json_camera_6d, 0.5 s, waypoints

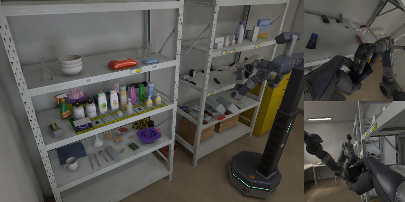R 1036 -311 2191, -24 84 -48, -85 -42 -31, 31, tips 15 23 124, 23 71 125, 6 69 125, -10 40 66, -21 39 60. L 1021 -284 2187, 86 42 30, 27 12 -95, 40, tips 16 -19 124, 23 -74 125, 7 -74 125, -10 -43 56, -22 -41 51. Base. Camera 942, 0 -88 -47
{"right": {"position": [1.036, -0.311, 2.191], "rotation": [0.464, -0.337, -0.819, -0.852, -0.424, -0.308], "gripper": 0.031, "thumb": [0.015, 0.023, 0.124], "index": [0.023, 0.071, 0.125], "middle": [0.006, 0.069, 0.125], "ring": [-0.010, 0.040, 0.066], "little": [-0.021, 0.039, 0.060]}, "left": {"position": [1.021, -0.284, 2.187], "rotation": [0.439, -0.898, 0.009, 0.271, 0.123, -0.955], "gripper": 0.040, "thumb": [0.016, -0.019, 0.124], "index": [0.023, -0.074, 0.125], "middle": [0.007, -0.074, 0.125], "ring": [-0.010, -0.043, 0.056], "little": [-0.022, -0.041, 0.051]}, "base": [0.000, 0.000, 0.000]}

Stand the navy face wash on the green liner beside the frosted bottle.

{"right": {"position": [1.036, -0.311, 2.191], "rotation": [0.464, -0.337, -0.819, -0.852, -0.424, -0.308], "gripper": 0.024, "thumb": [0.015, 0.029, 0.124], "index": [0.023, 0.066, 0.125], "middle": [0.006, 0.067, 0.125], "ring": [-0.010, 0.041, 0.066], "little": [-0.021, 0.039, 0.059]}, "left": {"position": [1.021, -0.284, 2.187], "rotation": [0.439, -0.898, 0.009, 0.271, 0.123, -0.955], "gripper": 0.025, "thumb": [0.020, -0.057, 0.111], "index": [0.021, -0.053, 0.119], "middle": [0.006, -0.055, 0.118], "ring": [-0.010, -0.042, 0.056], "little": [-0.021, -0.041, 0.051]}, "base": [0.000, 0.000, 0.000]}
